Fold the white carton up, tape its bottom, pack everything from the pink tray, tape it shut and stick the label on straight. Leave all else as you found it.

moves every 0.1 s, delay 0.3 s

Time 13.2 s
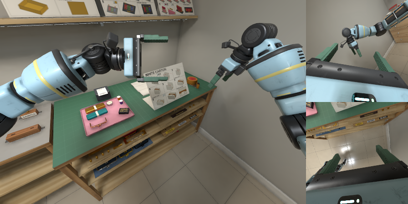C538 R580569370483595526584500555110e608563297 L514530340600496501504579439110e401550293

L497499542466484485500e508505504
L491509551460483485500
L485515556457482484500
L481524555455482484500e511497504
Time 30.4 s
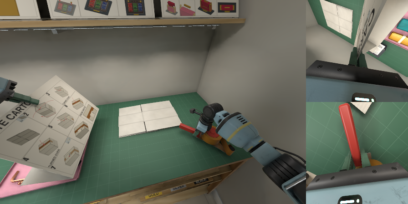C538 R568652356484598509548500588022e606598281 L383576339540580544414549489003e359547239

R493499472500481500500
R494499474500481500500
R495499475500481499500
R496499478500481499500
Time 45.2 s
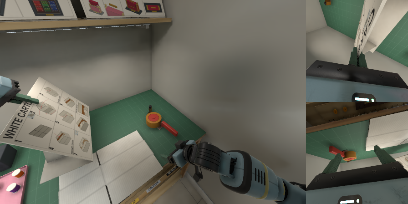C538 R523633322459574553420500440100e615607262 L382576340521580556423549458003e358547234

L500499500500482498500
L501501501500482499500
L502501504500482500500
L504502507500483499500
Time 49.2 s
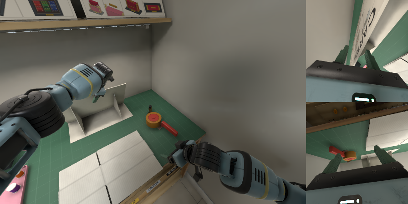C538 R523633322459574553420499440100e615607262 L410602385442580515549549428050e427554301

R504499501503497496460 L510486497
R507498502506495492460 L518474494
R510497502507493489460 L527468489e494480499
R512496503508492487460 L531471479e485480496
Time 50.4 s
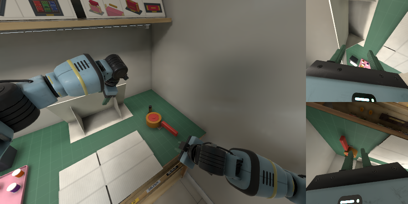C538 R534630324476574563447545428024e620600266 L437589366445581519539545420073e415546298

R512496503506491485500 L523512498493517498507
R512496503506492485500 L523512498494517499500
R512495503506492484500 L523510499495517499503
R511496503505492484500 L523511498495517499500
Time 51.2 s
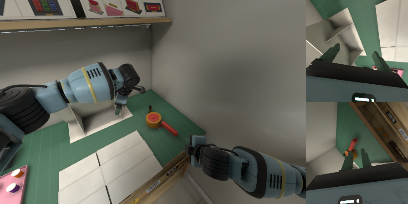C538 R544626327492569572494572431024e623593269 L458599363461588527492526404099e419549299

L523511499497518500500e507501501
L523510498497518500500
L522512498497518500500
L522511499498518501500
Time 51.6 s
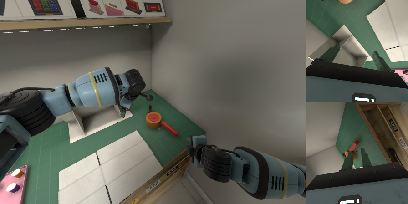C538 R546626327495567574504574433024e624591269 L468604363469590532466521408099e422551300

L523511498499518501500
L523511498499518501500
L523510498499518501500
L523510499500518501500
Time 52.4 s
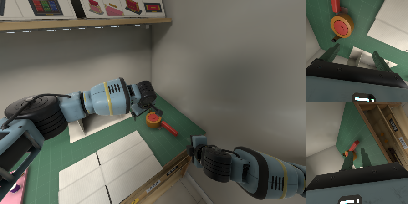C538 R546626327495567574504574433024e624591269 L488614362486591540421514440099e429556301

L523511498502518502500
L522510498502518502500
L522510498502518503500
L523511498503518503500
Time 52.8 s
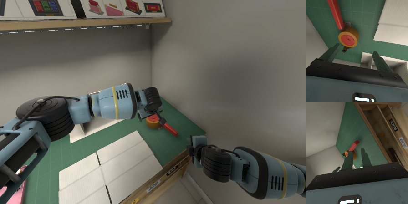C538 R546626327495567574504574433024e624591269 L497618361493590543409512461099e433557302

L523511498504517503500e512502500
L523510498504517503500
L522509499504517503500
L522510498504517503500
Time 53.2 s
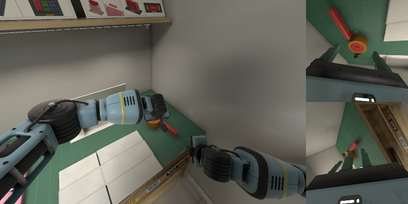C538 R546626327495567574504574433024e624591269 L508624360503588547401508492099e438560301

L521509498504516503500
L516507498503512502500
L510504499502508501500
L504502500501504501500
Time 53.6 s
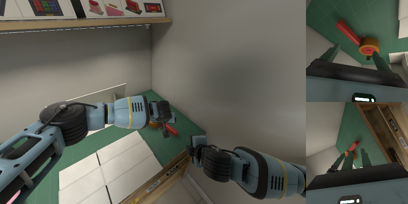C538 R546626327495567574504574433024e624591269 L517627359510586550401503515099e443562301

hold
L500500500
hold
hold
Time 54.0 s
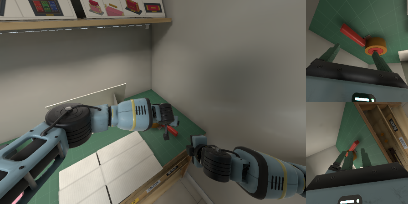C538 R546626327495567574504574433024e624591269 L522630359515585551404499529099e446563301

hold
hold
R500499501
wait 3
B498499503
B492497512
B484494526
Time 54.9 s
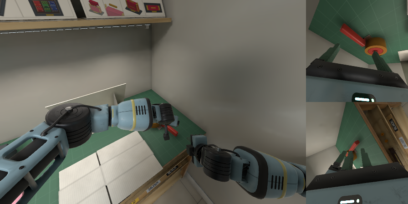C538 R546626328495567574504574433024e624591269 L522630359515585551404500528099e446563301

B475490540
B467486551
B462483560
B458481567
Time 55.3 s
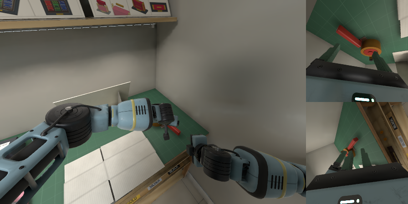C539 R546626327495567574504574433024e625591268 L522630359515585551404500528099e447563302

B456480571
B456480572
B458481569
B461482563
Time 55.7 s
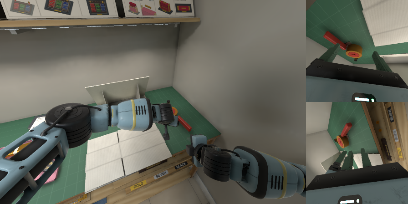C538 R546626328495567574504574433024e624591269 L522630359515585551404500528099e446563301

B466485554
B473488544
B481492531
B489496517
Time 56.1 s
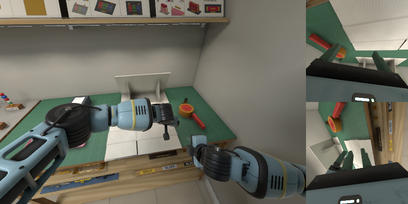C538 R546626328495567574504575433024e624591269 L522629359515585551404500528099e447563304

hold
hold
hold
hold
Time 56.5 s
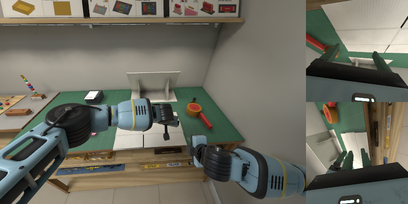C538 R546626328495567574504575433024e624591269 L522629359515585551404500528099e445563302

hold
L499507502
L497516507
L495529513500501500500
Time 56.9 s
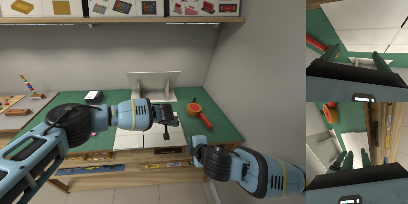C538 R546626328495567574504574433024e624591269 L522630359515585551404500528099e446563301

L493538516500502500500
L494539514500502500500
L495534512
L497526507e510513494
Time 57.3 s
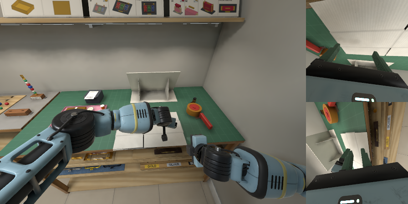C538 R546626328495567574504574433024e624591269 L520639363515585551404500529099e447568300

L499518502e507508496
L500511500e504505497
L500508499
hold
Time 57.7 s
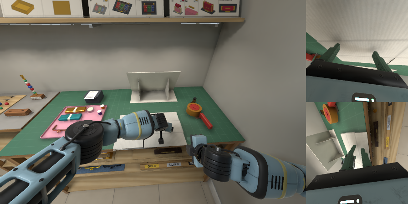C538 R546626327495567574504574433024e624591269 L518652367516585550405500531099e452577297

L500506499
hold
hold
L501505493
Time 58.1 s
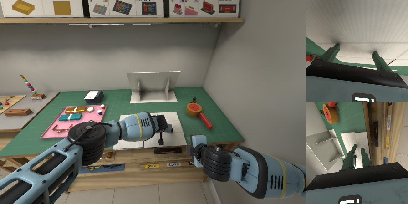C538 R546626328495567574504574433024e624591269 L518654368515584551405498531099e453578297

L501505486
L502505475498499498500
L502505467498498498500
L502505471498498498500
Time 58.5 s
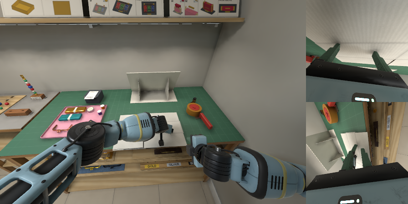C538 R546626328495567574504574433024e624591269 L518654366515584552405498531099e453578296

L501505480
L501505489e496500500
L500505495
hold
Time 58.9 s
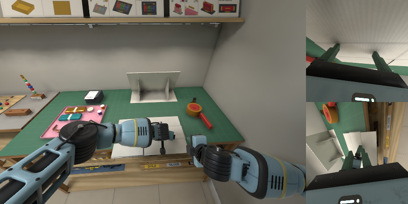C538 R546626328495567574504574433024e624591269 L519654355514584552404498529099e447578297

hold
R500504499502500500500
R500508497506500500505
R500515494510501501500
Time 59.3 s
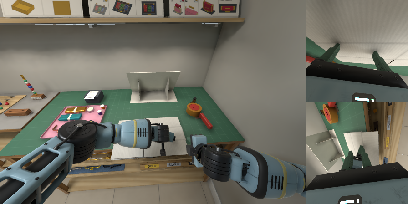C538 R546626328495567574504574433024e624591269 L519654354515584552404498529099e446577298

R500521492514501501504
R500524490516500501500
R500525489517500501504
R500525488518501501500
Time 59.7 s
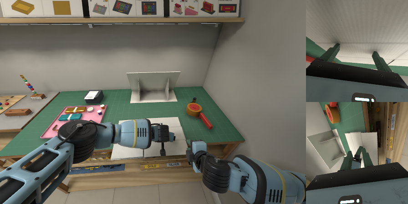C538 R546631326495558581503582442033e624594266 L519654354515584552404498529099e446577298

R499524489518501501503
R499524492518500501500e489517488
R500524496517500501500
R500524503517500501500
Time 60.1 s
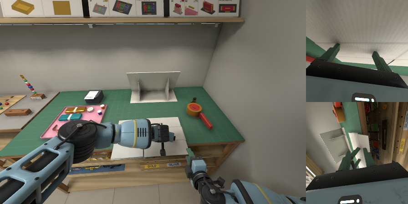C538 R546642321496535594502594465040e623603256 L519654354515584552404498529099e446577298

R499523507515500500500
R499517507511500500500
R500510505507500501500
R500505503
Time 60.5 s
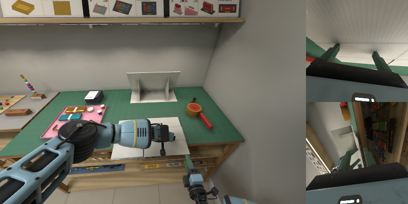C538 R546653320495509599500600491040e617611252 L519654354515584552404498529099e446577298

R500501501501500500500
hold
hold
hold
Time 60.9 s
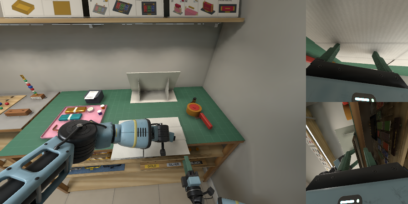C538 R546657322495500600500600500040e612615252 L519654354515584552404498529099e446577298

hold
R500500501
R501500502
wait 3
R500507502
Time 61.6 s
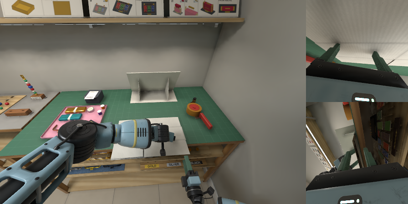C538 R546657322495500600500600500040e612615252 L519654354515584552404498529099e446577298

R500514504
R499519507500499500500
R499519509
R500512508
R500504506
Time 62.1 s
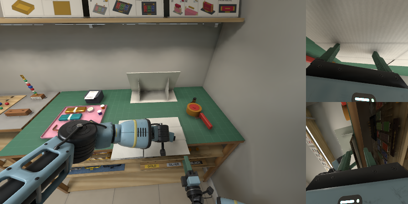C538 R546660323495500600500600500040e610616252 L519654354515584552404498529099e446577298

R500499503
R500497501e502498504
R500495500
R500493500
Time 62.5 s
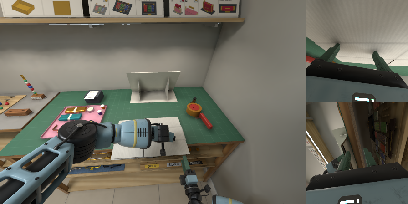C538 R546665326494500600500600500040e607618253 L519654354515584552404498529099e446577298

R500491501
R500491501
R500494501
R500496500
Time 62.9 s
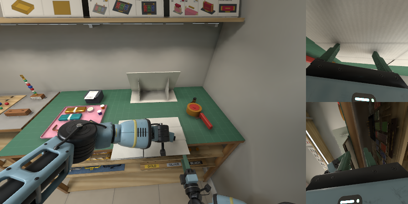C538 R546663326494500600500600500040e608616254 L519654354515584552404498529099e446577298

hold
hold
hold
R500499503502501500500
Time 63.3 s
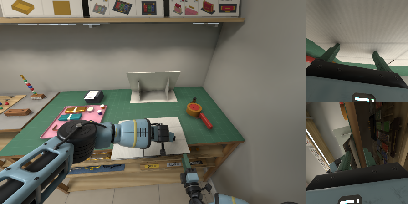C538 R546660326494500600500600500039e610616254 L519654354515584552404499529099e446577298

R500498505504503500495
R499496510506505500500
R499495514507507500494
R499494517503510500500
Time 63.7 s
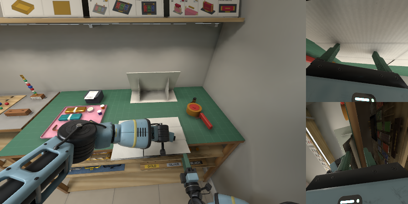C538 R546660327495498600500600502038e609616254 L519654354515584552404499529099e446577298

R499495518498513501495
R498495517495515501500
R498495516495514501500
R498495513496510500500
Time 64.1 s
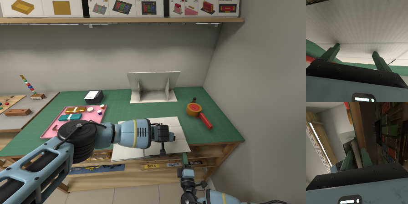C538 R546658332508493599501600507022e603619255 L519654354515584552404499529099e446577298

R498495510498506500479
R499496507499503500500
hold
hold
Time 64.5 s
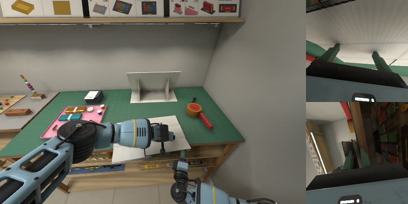C538 R546657337526500597500600500014e595622257 L519654354515584553404500528099e446577297

hold
R499499503
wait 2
L498499495
L493490495
L484474496
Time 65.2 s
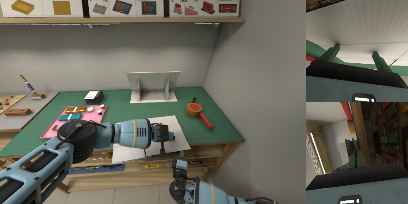C538 R546657338527500596501600500003e594622257 L519654354515584553404499529099e446577298

L475463497501500499500e466475506
L465466492504499499500e456476503
R500501499 L456474487507498499496e449484497
R500499499500500498500e501498503 L451481484509497498500e446491492
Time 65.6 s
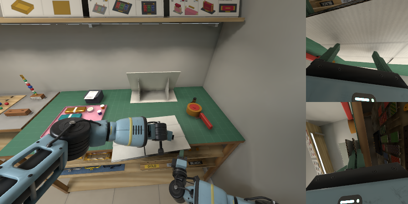C538 R545656338528499596501600500003e594622258 L515648352515585551404500529099e440574299

R500495499500500494500 L450483483510497498495e447494487
R499490499500500490500 L450486482510497498500e449497483
R498485500500500485500 L450486482510497498500e450497478
R496480500501500482500 L450485483510497498500e451497474
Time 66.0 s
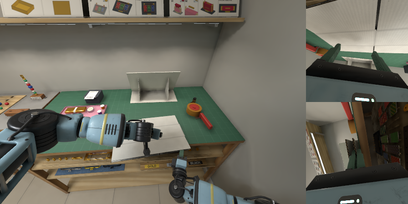C538 R545656339528499596501600500003e594622258 L500637348516580558404499527095e418566298

R495478500501500481500 L450486482509497498495e453498470
R493479500501500481500 L450487482509496498500e454499466
R491478500501500480500 L450485482510497499497e456498461
R489480499501500480500 L450486482511497499500e457498455
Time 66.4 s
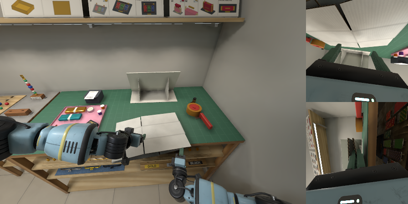C538 R544649338527493596522598501003e595621261 L475629339516568572402499522092e396564288

R488480499501499480500 L450486482511497498497e460498451
R487481499501499480500 L452488480513496498500e465501448
R486483499501500480500 L457491479515496498497e472505449
R485482500501500481500 L469496481517496498500e484509462
